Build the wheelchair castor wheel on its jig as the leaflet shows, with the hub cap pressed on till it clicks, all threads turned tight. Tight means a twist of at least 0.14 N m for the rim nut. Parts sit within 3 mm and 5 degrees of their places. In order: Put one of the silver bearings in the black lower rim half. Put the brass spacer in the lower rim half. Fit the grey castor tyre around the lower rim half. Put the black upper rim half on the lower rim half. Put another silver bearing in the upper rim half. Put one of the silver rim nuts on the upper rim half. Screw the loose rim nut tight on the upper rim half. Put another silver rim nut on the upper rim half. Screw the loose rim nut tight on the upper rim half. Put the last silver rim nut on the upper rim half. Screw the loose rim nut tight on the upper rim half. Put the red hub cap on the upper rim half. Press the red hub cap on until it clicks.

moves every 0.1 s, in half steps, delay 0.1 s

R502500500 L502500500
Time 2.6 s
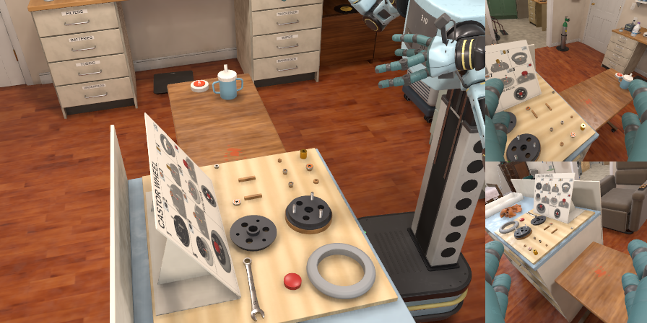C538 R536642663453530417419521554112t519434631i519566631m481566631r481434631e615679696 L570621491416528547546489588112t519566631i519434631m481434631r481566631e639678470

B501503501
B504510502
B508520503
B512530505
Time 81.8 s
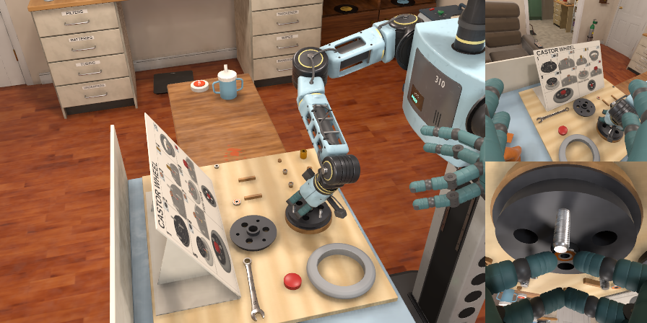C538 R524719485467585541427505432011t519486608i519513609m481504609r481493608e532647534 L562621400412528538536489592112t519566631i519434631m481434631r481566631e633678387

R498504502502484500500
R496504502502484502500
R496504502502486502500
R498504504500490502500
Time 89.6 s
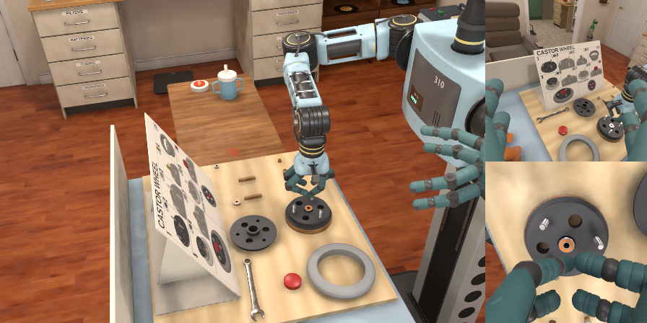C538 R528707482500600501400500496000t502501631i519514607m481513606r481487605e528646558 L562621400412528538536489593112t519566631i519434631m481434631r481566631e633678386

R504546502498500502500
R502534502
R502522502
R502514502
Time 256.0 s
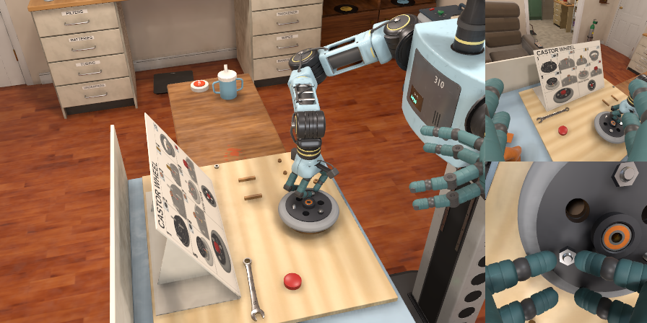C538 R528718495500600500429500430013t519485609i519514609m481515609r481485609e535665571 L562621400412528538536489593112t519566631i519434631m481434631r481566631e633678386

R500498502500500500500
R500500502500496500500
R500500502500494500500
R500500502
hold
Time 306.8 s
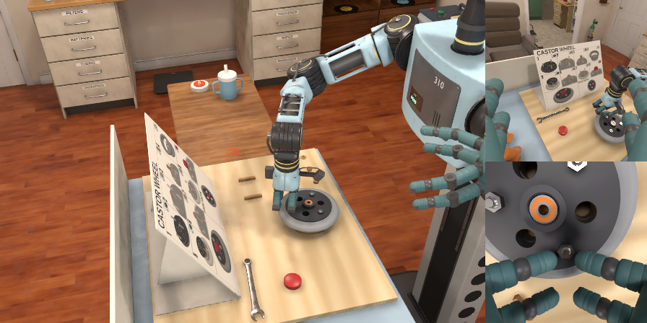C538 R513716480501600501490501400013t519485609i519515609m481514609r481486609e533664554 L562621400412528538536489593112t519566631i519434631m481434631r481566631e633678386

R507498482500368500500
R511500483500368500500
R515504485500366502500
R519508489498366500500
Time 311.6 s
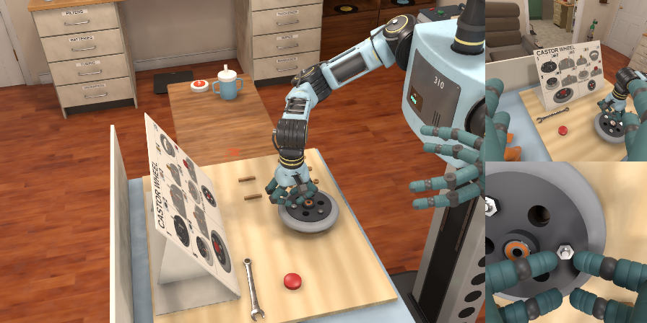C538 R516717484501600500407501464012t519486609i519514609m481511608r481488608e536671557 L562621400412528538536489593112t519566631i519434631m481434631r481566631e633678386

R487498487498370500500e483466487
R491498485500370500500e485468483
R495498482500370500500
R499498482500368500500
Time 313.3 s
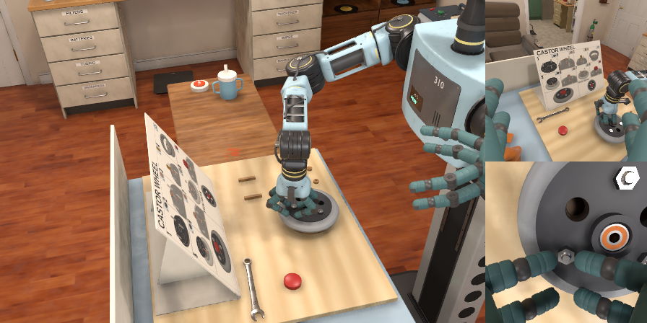C538 R517718475500600501597501478012t519486609i519514609m481514609r481486609e531659550 L562621400412528538536489593112t519566631i519434631m481434631r481566631e633678386

Rt500505500i500495500m500495500r500505500
Rt500505500i500495500m500495500r500505500
Rt500499500i500501500m500495500
Rt500499499m500495500r500505500
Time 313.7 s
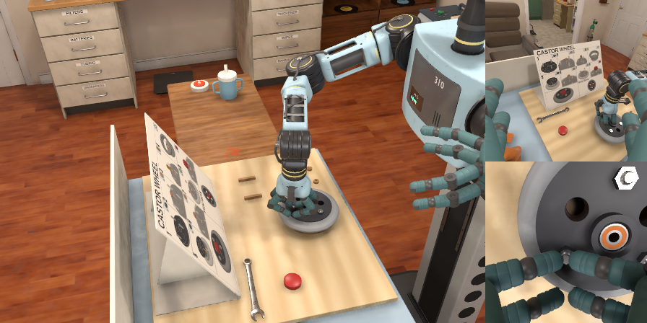C538 R517718475500600501597501477003t519491610i519510610m481508609r481492609e531659550 L562621400412528538536489593112t519566631i519434631m481434631r481566631e633678386

Rt500507495i500490493m500492494r500508494
Rt500513490i500481484m500485484r500516485
R500500502498506500500t500517485i500477476m500480476r500520476
R496500504500540500500m500481478r500519478
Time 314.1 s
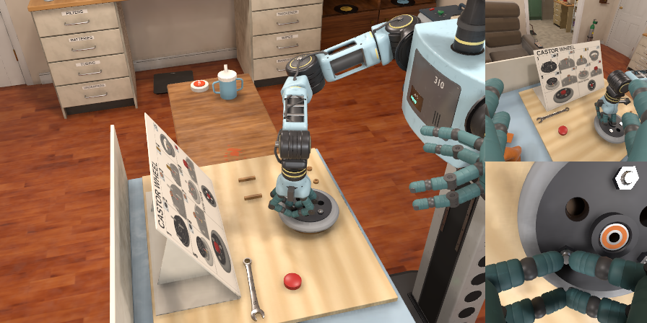C538 R517718475500600501597501477003t519491609i519510609m481505607r481495607e531659550 L562621400412528538536489593112t519566631i519434631m481434631r481566631e633678386

R489500507500578500500r500518480
R487500511500606500500m500482480r500518481
R487500515500618500500
R489500517500616500500
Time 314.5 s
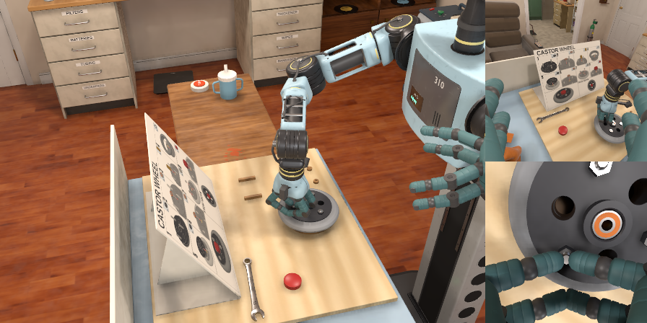C538 R516718476500600501583500444003t519491609i519510609m481504607r481495606e532661550 L562621400412528538536489593112t519566631i519434631m481434631r481566631e633678386

R491500517500610500500e503510510
R495500518500606502500
R497500518500598502500
R497500514500568500500
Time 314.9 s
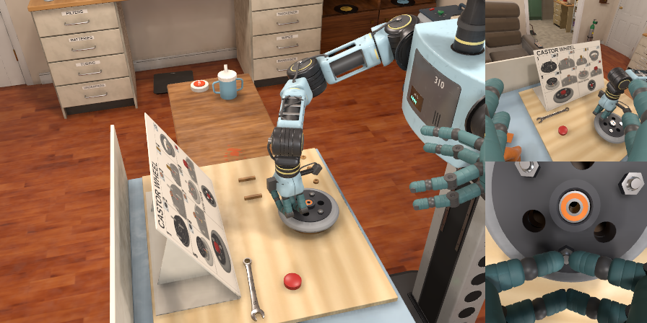C538 R514718478501600501529500404003t519491609i519510609m481504607r481495606e532663552 L562621400412528538536489593112t519566631i519434631m481434631r481566631e633678386

R499500508500536500500
hold
hold
hold
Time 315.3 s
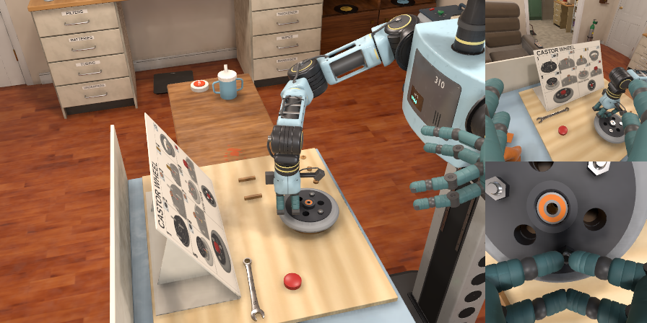C538 R514718480501600500499500400003t519491609i519510609m481504607r481495606e533664553 L562621400412528538536489593112t519566631i519434631m481434631r481566631e633678386

hold
R499500508500530500500
R501500512500560500500
R503500516500582500500
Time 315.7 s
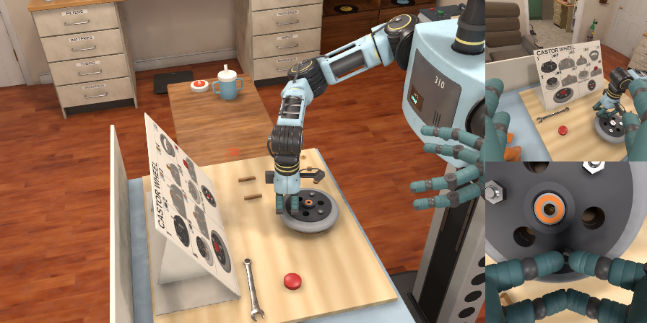C538 R514718480501600500490500401003t519491609i519510609m481504607r481495606e533665554 L562621400412528538536489593112t519566631i519434631m481434631r481566631e633678386

R503500516500584500500
R503500512500560500500
R501500508500532500500
hold
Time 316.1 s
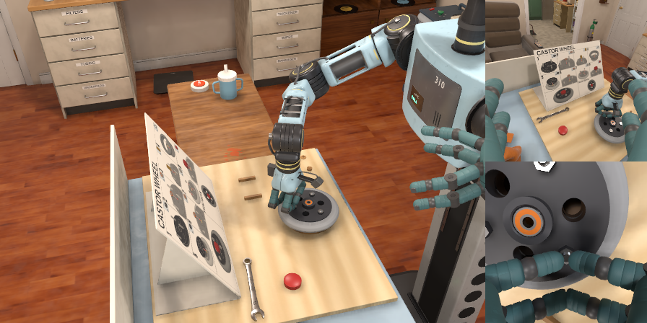C538 R514718482500600500449500414003t519491609i519510609m481504607r481495606e534668556 L562621400412528538536489593112t519566631i519434631m481434631r481566631e633678386

hold
hold
R502500506500524500500
R503500508500546500500
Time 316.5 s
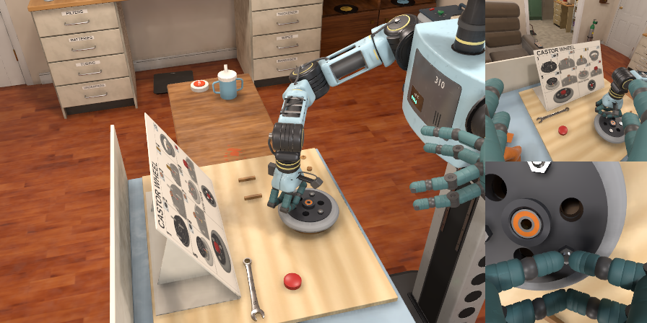C538 R514718482501600500446500416003t519491609i519510609m481504607r481495606e535668556 L562621400412528538536489593112t519566631i519434631m481434631r481566631e633678386

R505500510500562500500e504508506
R507500511500564500500
R505500508500546500500
R502500506500526500500
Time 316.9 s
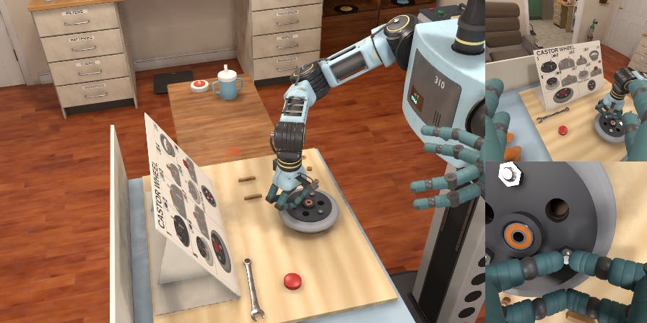C538 R516718483500600500420500440003t519491609i519510609m481504607r481495606e535670557 L562621400412528538536489593112t519566631i519434631m481434631r481566631e633678386

hold
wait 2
Rt500513489i500481482m500485485r500514486
Rt500505497i500492495m500494496r500505496
Rt500499500i500501500m500501500r500499500
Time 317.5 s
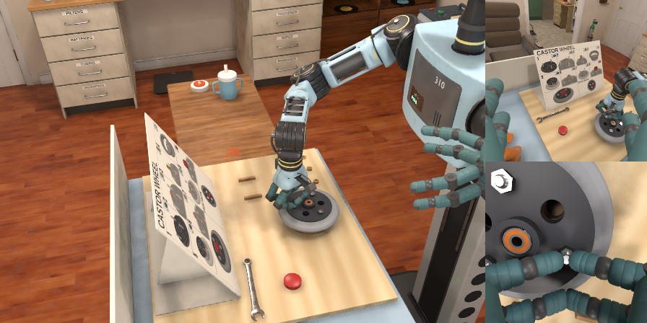C538 R516718483500600500418500443003t519491609i519510609m481505607r481495606e536670557 L562621400412528538536489593112t519566631i519434631m481434631r481566631e633678386

Rt500497500i500504500m500503500r500497500
Rt500494500i500506500m500505500r500496500
Rt500494500i500505500m500507500r500493500
Rt500497500m500507501r500494501
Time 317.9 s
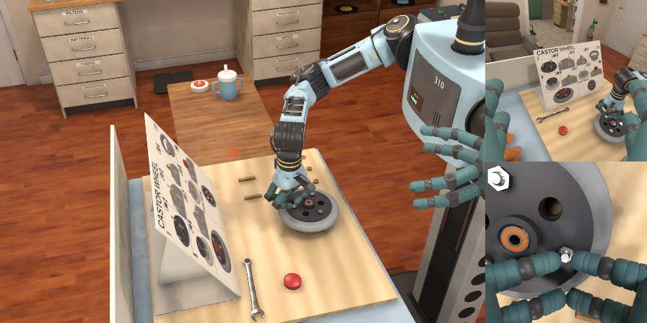C538 R515718484500600500417500444009t519488609i519513609m481508608r481492607e536670557 L562621400412528538536489593112t519566631i519434631m481434631r481566631e633678386

hold
Rr500497501
hold
Rr500499501
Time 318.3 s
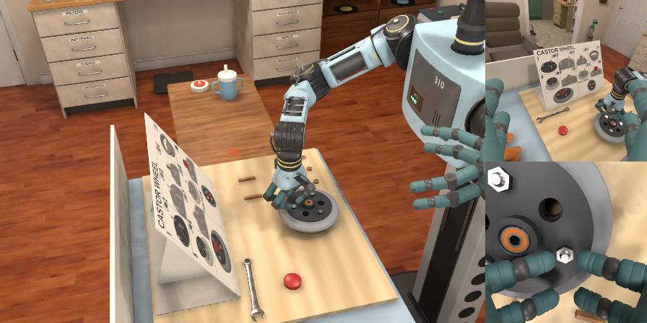C538 R515718484500600500417500444015t519484609i519515609m481515608r481485608e536670557 L562621400412528538536489593112t519566631i519434631m481434631r481566631e633678386

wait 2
R502484502t500499500m500501500r500499500
R504474502500502500500
R512474499500516500500
R522486498500536500500
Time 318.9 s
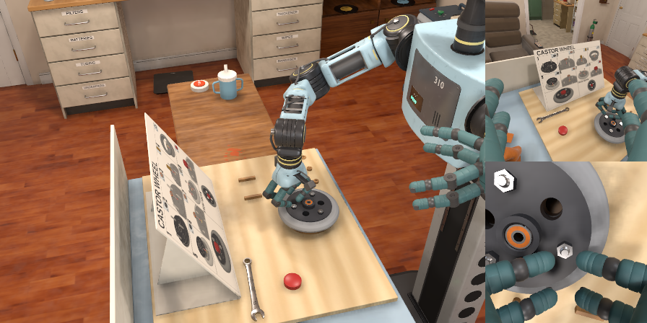C538 R516715483500600500416500446016t519484609i519515609m481515609r481484609e535669557 L562621400412528538536489593112t519566631i519434631m481434631r481566631e633678386

R536494495500558500500
R545496491500574500500
R551496490500584500500e509514491
R553496490500588498500e505506492
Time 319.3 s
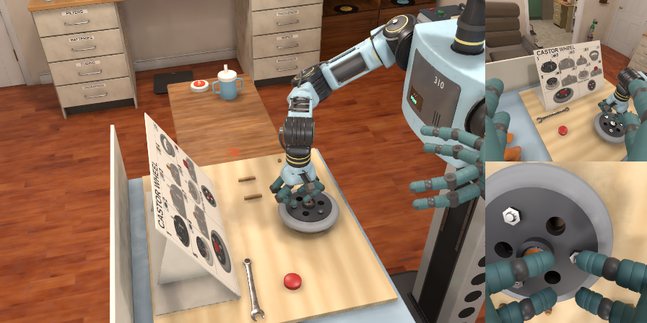C538 R523714482500600500401500483016t519484609i519516609m481515609r481484609e537672556 L562621400412528538536489593112t519566631i519434631m481434631r481566631e633678386

R555496488500588500500e498498494
R555496488500590500500e497496492
R553496490500588500500e495490492
R551496490498584498500e499498490
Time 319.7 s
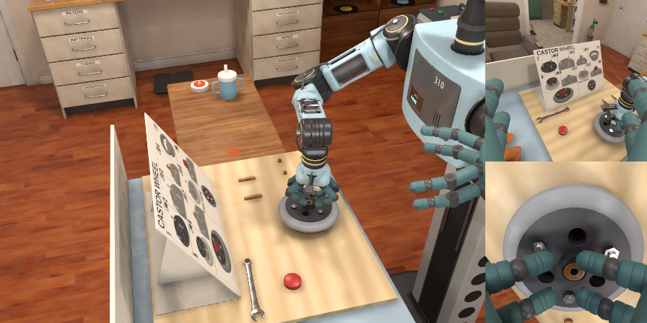C538 R531714479500600500404500529016t519484609i519516609m481515609r481484609e537672555 L562621400412528538536489593112t519566631i519434631m481434631r481566631e633678386

R541500493498570498500e505506490
R532504496500552498500
R518504499500530500500
hold
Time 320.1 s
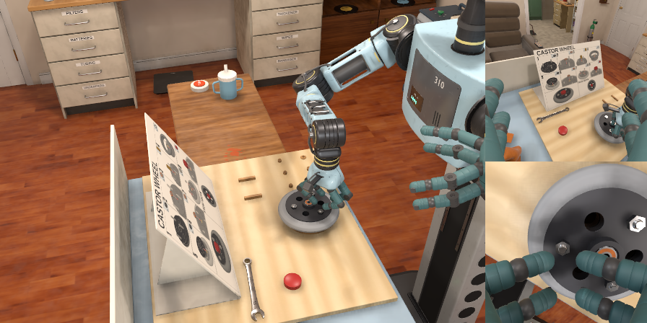C538 R537714478500600499423501564016t519484609i519516609m481515609r481484609e537673554 L562621400412528538536489593112t519566631i519434631m481434631r481566631e633678386

hold
R502500502
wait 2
R496508504500452500500t500501499i500498499m500499499r500502499
R489514507502406500500t500503498i500495497m500495497r500505497
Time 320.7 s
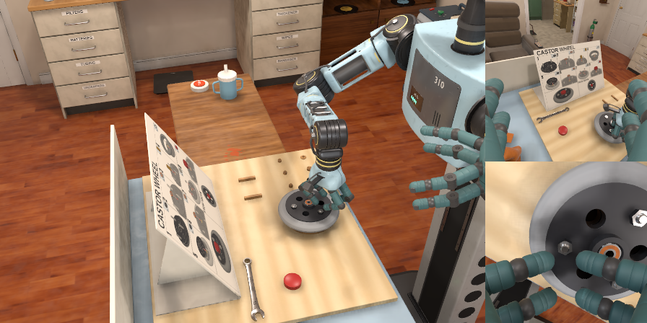C538 R538714478500600499424500565016t519484609i519515609m481515609r481484609e537673553 L562621400412528538536489593112t519566631i519434631m481434631r481566631e633678386

R483514509502374500500t500501499i500498499m500498499r500502499
R481506507500366500500t500503499i500495498m500495498r500504498
R480502503500366500500t500500502i500502502m500502502r500498502e480462505
R480500499498366500500r500498502
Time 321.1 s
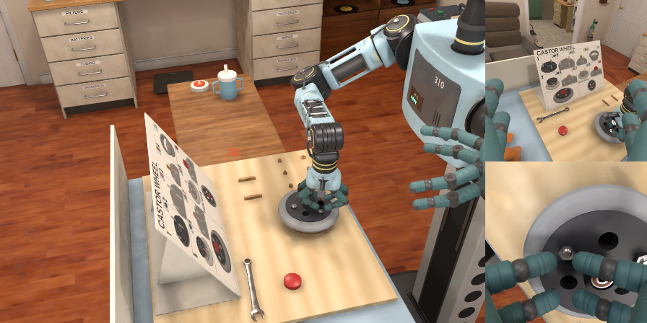C538 R535716479500600500400500509010t519486608i519512607m481512607r481487607e535670554 L562621400412528538536489593112t519566631i519434631m481434631r481566631e633678386

R482498495498366500500t500499501
R485498491500366500500
R487498487500366500500
R489500483500366500500
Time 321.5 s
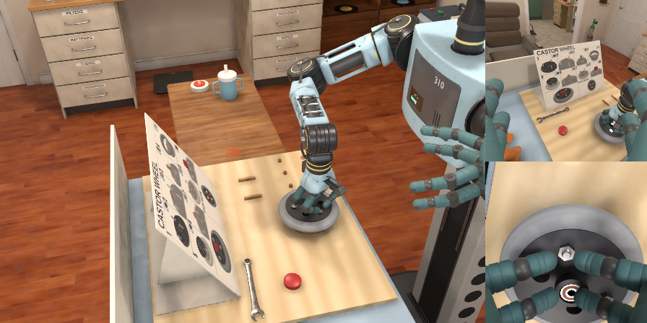C538 R532716477500600500431500427012t519485609i519514609m481514609r481484609e532663553 L562621400412528538536489593112t519566631i519434631m481434631r481566631e633678386

R491500481498364500500
R497498480498364500500e491472479
R503498480498366500500
R502502478500366500500
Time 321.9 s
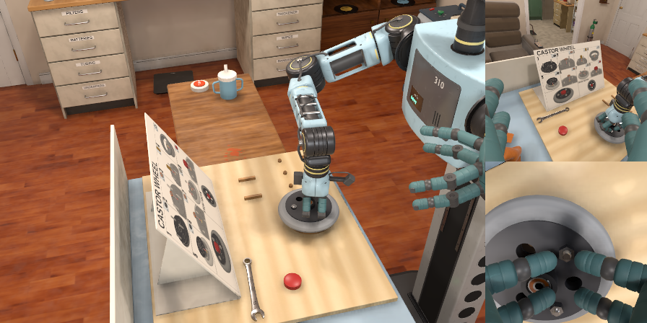C538 R531716474500600500505500400013t519485609i519514609m481515609r481482610e531659550 L562620400412528538536489593112t519566631i519434631m481434631r481566631e633678386

R507500480500366500500
R513498487500364500500
R519496489498364500500
R523498494498366500500e497480486
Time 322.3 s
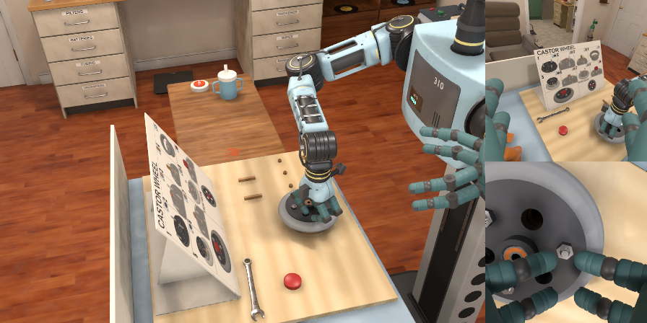C538 R531716471500600500568500427013t519485609i519514609m481515609r481485609e530656547 L562621399412528538536489593112t519566631i519434631m481434631r481566631e633678386

R522500496498366500500
R522500500500366500500
R522500504500366500500
R522498508500366500500
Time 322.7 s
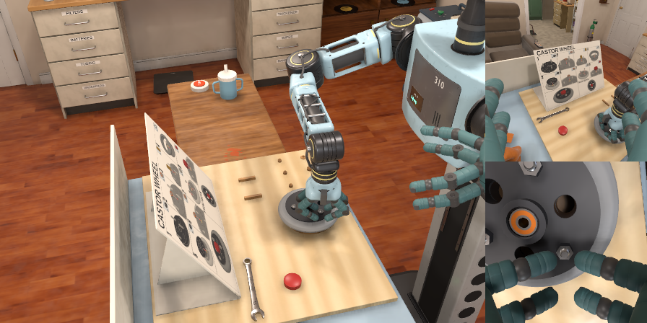C538 R535716469500600500600500499013t519485609i519514609m481515609r481485609e530653545 L562621400412528538536489593112t519566631i519434631m481434631r481566631e633678386

R521500514498366500500
R519504517498366500500e495484508
R515508519500366500500
R511510521500374500500
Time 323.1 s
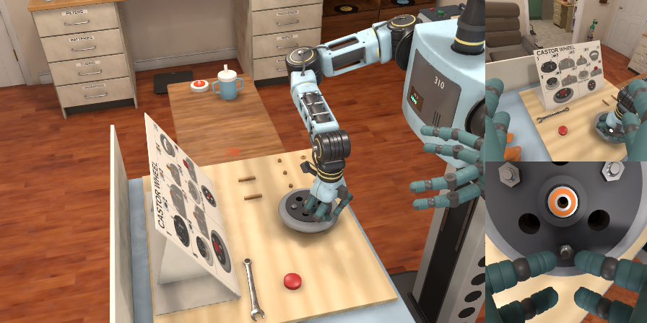C538 R539717471500600500562500578013t519485609i519514609m481515609r481485609e529651546 L562621400412528538536489593112t519566631i519434631m481434631r481566631e633678386

R507508515500410500500
hold
R502500504
R502498504500496500500
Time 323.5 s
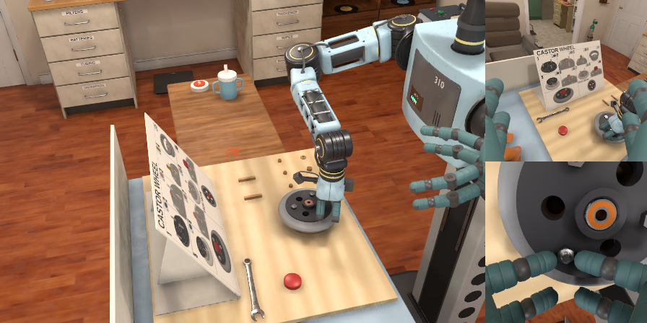C538 R539718473500600500519500598013t519485609i519514609m481515609r481485609e529650548 L562621400412528538536489593112t519566631i519434631m481434631r481566631e633678386

hold
R502498502
hold
Rt500505500i500495500m500495500r500505500
hold
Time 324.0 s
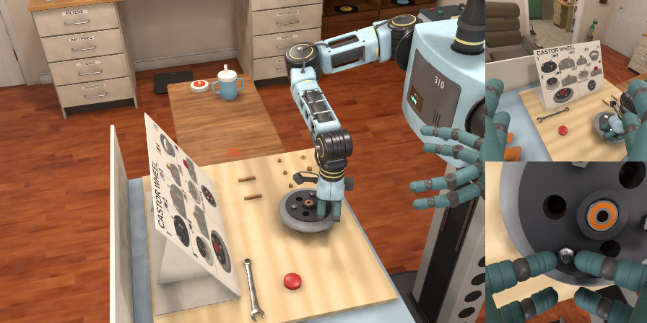C538 R540718473500600500517500598012t519486609i519514609m481514609r481485609e529650548 L562621400412528538536489593112t519566631i519434631m481434631r481566631e633678386

Rt500505500i500495500m500495500r500505500
Rt500505500i500495500m500495500r500505500
Rt500499500i500500499m500495500r500505500
Ri500501500m500495500r500505500
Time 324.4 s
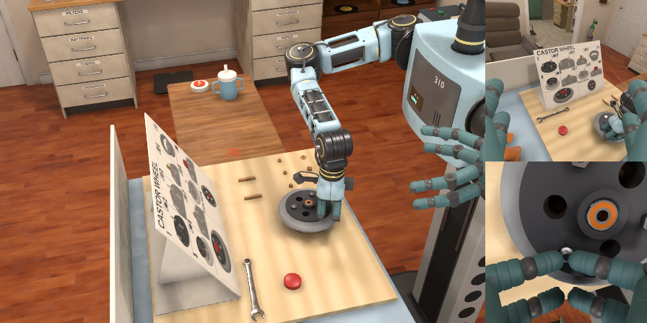C538 R540718473500600500517500598003t519491610i519510610m481508609r481492609e529650548 L562621400412528538536489593112t519566631i519434631m481434631r481566631e633678386

Rt500507495i500490493m500492494r500508494
Rm500493493r500508492
R500500500500518500500i500489493m500493493
R498500496500548500500t500508495i500488492r500507493
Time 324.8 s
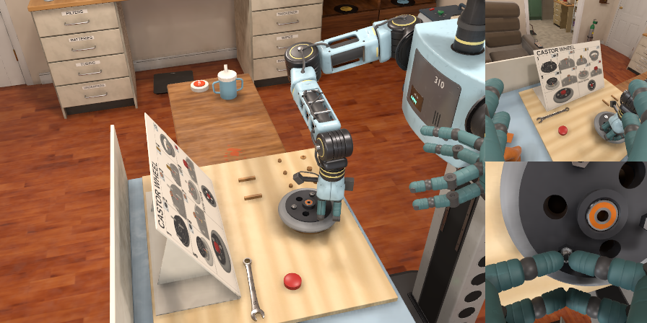C538 R539718473500600500520499598003t519491609i519510609m481505607r481495608e529650547 L562621400412528538536489593112t519566631i519434631m481434631r481566631e633678386

R497500492500578500500t500508494i500488491m500493494r500508493
R493502489500594500500i500487490m500492493
R493502491500584500500
R494502498500554500500t500510492i500485488m500491493r500509492
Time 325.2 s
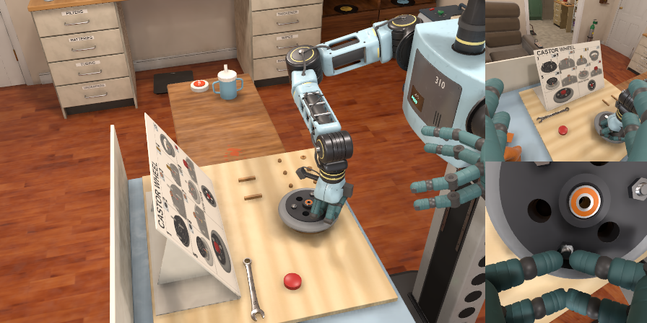C538 R539718471500600500557499582004t519490610i519510610m481505607r481495607e529651546 L562621399412527538536489593112t519566631i519434631m481434631r481566631e633678386

hold
Ri500484487m500490492r500510492
hold
Rt500511492i500483486m500489491r500511491
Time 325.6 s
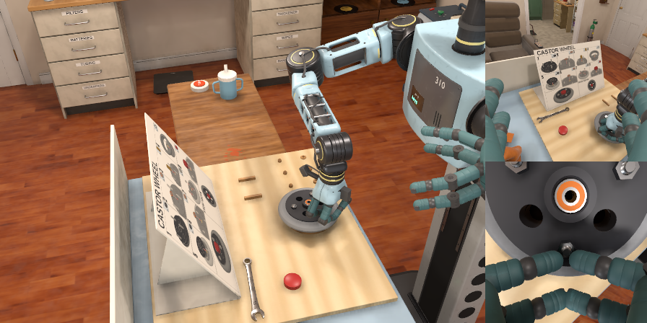C538 R539718470500600501570499572004t519490609i519510610m481505607r481495607e530652545 L562621400412528538536489593112t519566631i519434631m481434631r481566631e633678386

Rt500509494i500487489m500492493r500509493
Rt500503498i500495497m500497498r500503498
Rt500499500i500501500m500501500r500499500
Rt500496500i500504500m500503500r500497500
Rt500494500i500506500m500505500r500495500
R500500504t500494500i500506500m500507501r500493501
Rt500498500i500503499m500506501r500494501
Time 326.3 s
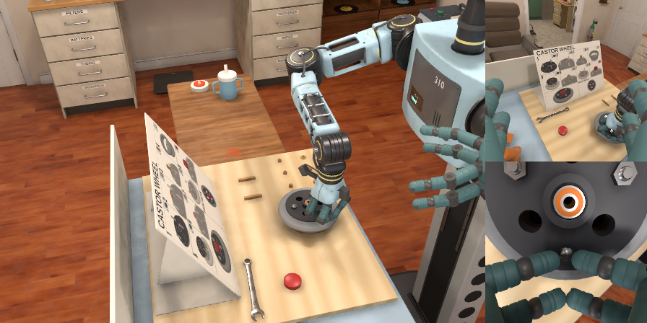C538 R538718471500600501570499572010t519487609i519513610m481508607r481492608e530652546 L562621400412528538536489592112t519566631i519434631m481434631r481566631e633678386

Ri500500499
Rm500502501
Rr500499500
Rm500501501
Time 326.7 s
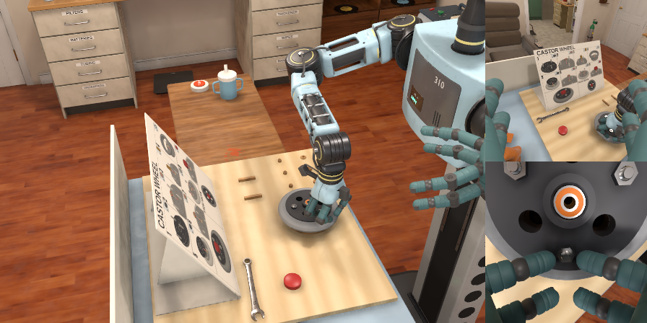C538 R538718471500600500570499572015t519484609i519516609m481514609r481486609e530652546 L562621400412528538536489593112t519566631i519434631m481434631r481566631e633678386

Rm500501500
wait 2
R506494506498466500500t500501500i500499500e496484504
R507490511498432500500
R509494517500408500500
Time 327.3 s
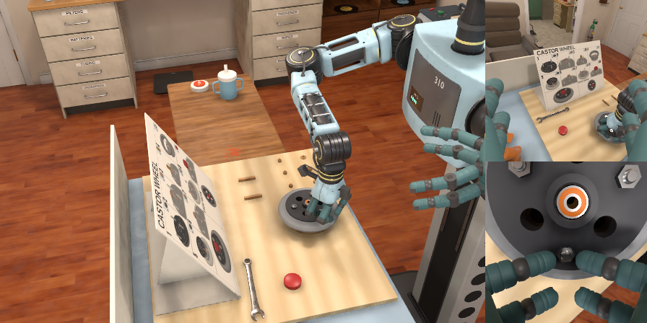C538 R539718471501600500562500578014t519485609i519515609m481515609r481485609e530652546 L562621400412528538536489593112t519566631i519434631m481434631r481566631e633678386

R507502517500406502500
R505504512500432500500
hold
hold
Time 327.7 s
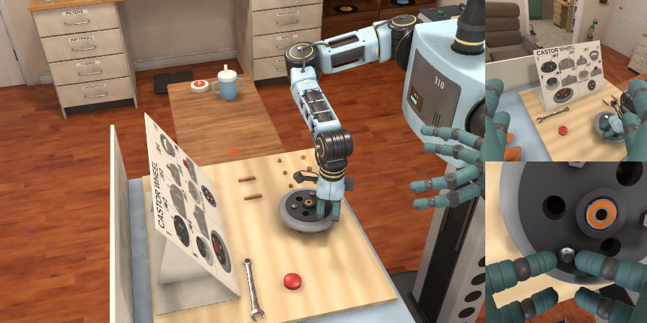C538 R540718473500600500518500598013t519485609i519515609m481515609r481485609e529649548 L562621400412528538536489593112t519566631i519434631m481434631r481566631e633678386

hold
hold
Rt500505500i500495500m500495500r500505500
hold
Rt500505500i500495500m500495500r500505500
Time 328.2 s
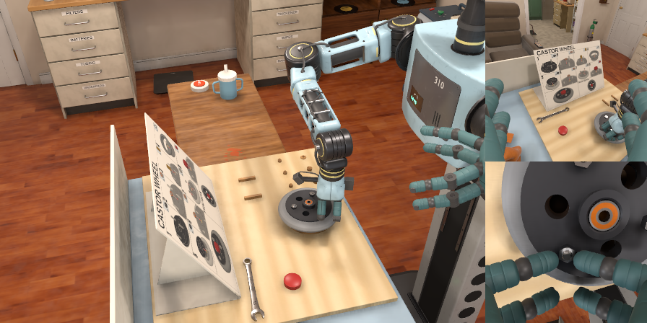C538 R540718473501600500516500599008t519488609i519512609m481513609r481487609e529649548 L562621400412528538536489593112t519566631i519434631m481434631r481566631e633678386

Rt500505500i500495500m500495500r500505500
R502500502t500505500i500497500m500495500r500505500
Rt500500499i500500499m500495500r500505500
Rt500504496i500494495m500496497r500504497
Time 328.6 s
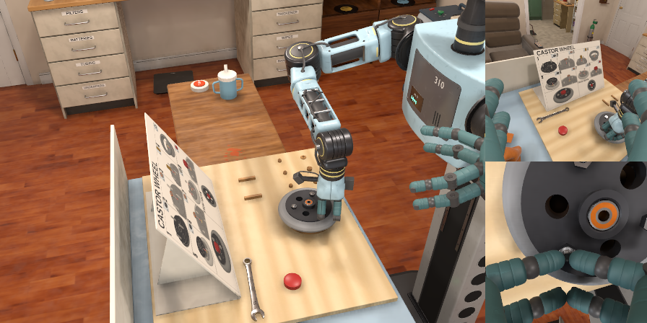C538 R540718473500600500516500599003t519491610i519511610m481507609r481493609e529649548 L562621400412528538536489593112t519566631i519434631m481434631r481566631e633678386

Rt500510491i500484487m500488489r500512489
Rt500515486i500478478m500481479r500518479
Rt500516484i500476475m500481478r500519478
R502500502500504500500t500517484m500482480r500518480
R500500500500522500500
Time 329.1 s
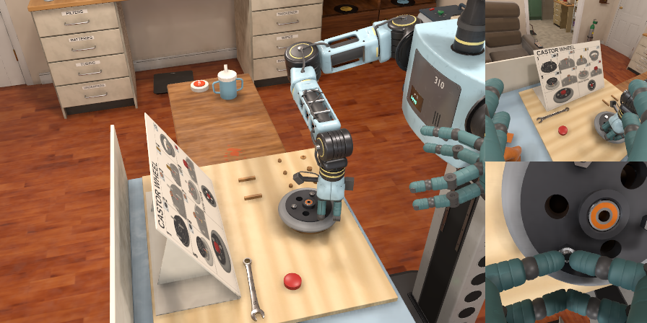C538 R540718473500600500516500599003t519491609i519510609m481505606r481496606e529649548 L562621400412528538536489593112t519566631i519434631m481434631r481566631e633678386

R500500496500542500500
R498500494500558502500
R496500496500562502500
R496500498498548500500
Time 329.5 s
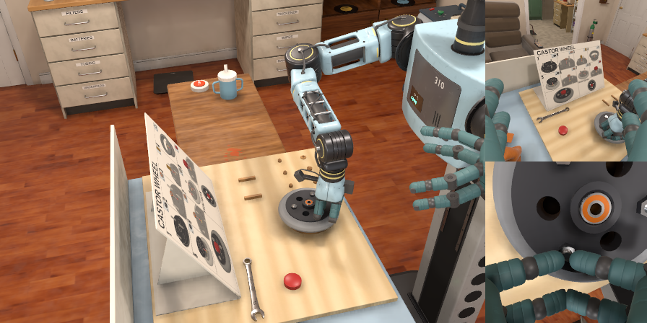C538 R539718472500600501543499590004t519491610i519511610m481505606r481496606e529651546 L562621400412528538536489593112t519566631i519434631m481434631r481566631e633678386

hold
R498502506
Rt500517483i500475473
hold
